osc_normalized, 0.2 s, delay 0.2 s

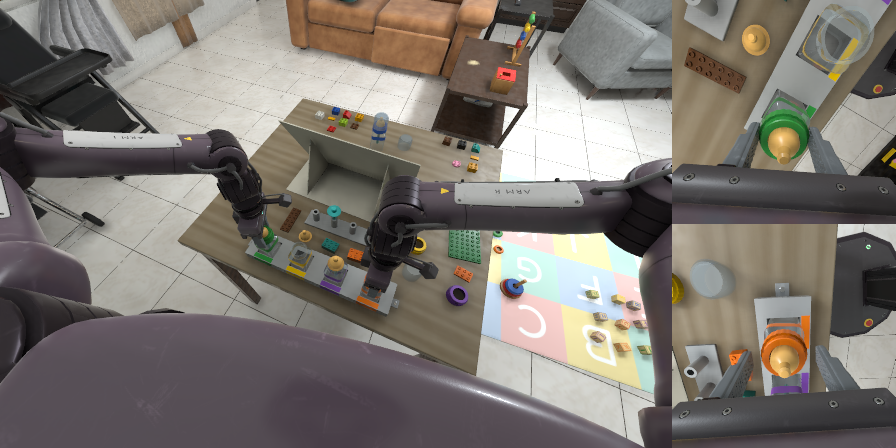R 360 -25 123, 0 0 -100, -99 12 0, 72. L 413 302 110, 0 0 -100, -97 -26 0, 55. Base. Head 14 57. Camera 124 19 716, 52 13 -84, 25 -97 0

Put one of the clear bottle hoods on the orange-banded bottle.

[0.077, -0.094, 0.071, 0.001, -0.003, 0.120, -0.38, 0.001, 0.003, 0.004, -0.003, 0.007, -0.351, 0.09, 0.000, 0.000, 0.000, 0.000, 0.000]
